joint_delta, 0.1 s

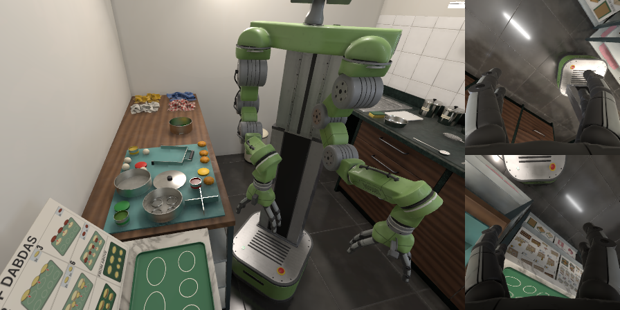R joints -39 -22 74 57 126 140 75, 386 48 84, 0 0 -100, 0 100 0, 126, tips 18 -74 147, 18 74 147, -18 74 147, -18 -74 147. L joints 44 -39 77 72 57 -143 102, 315 426 83, 0 0 -100, 0 -100 0, 126, tips 18 74 147, 18 -74 147, -18 -74 147, -18 74 147. Torso joints 695. Base. Camera 912 276 708, -70 -46 -54, -57 82 3

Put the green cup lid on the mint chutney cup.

R507496508498497504488500t500502500i500499500m500499500r500501500 L500502499498499501500500 B500500500
